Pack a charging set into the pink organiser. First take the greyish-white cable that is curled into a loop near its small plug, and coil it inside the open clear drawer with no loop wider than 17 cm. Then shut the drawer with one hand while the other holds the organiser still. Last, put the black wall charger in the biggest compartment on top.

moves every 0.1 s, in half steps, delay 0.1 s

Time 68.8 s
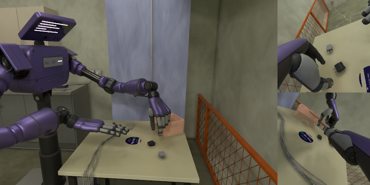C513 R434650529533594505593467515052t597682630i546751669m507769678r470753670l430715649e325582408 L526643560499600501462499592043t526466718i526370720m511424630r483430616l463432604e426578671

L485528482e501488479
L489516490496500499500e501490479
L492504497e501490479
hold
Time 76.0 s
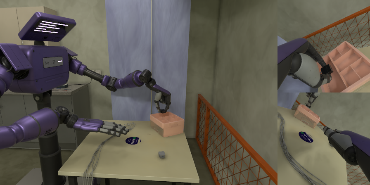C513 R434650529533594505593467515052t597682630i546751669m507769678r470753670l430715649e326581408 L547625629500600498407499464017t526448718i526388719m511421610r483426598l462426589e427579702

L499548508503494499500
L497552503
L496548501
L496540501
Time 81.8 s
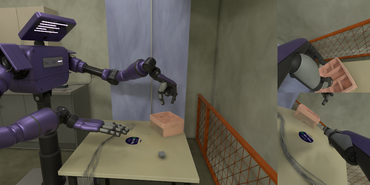C513 R434650529533594505593467515052t597682630i546751669m507769678r470753670l430715649e326581408 L553598600500600499408500460036t526462718i527374720m511424630r483430616l463432604e435556672

done
